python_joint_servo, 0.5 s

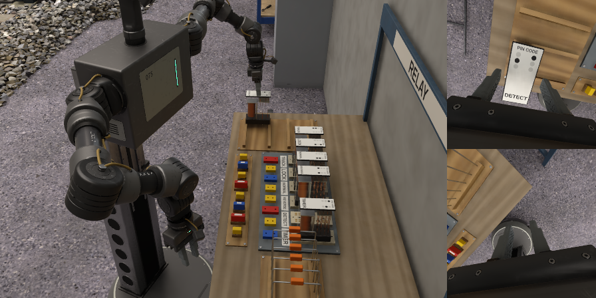R joints 100 50 -124 131 -65 -21 -3, 407 -337 267, 15 -3 -99, -20 -98 0, 30. L joints 82 111 -120 92 -47 2 -87, 148 731 200, 10 4 -99, 38 -92 0, 71. Torso joints 905. Base. Camera 896 -1016 1255, -38 71 -60, 89 46 -3
right.servo_j([1.739, 0.881, -2.170, 2.278, -1.132, -0.363, -0.054])
right.gripper.move(0.030)
left.servo_j([1.428, 1.936, -2.091, 1.599, -0.812, 0.030, -1.514])
left.gripper.move(0.071)
torso.move(0.905)
base.move(0.000, 0.000, 0.000)

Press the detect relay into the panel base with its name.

right.servo_j([1.739, 0.884, -2.171, 2.280, -1.132, -0.365, -0.056])
left.servo_j([1.471, 1.828, -2.359, 1.519, -0.587, 0.051, -1.470])
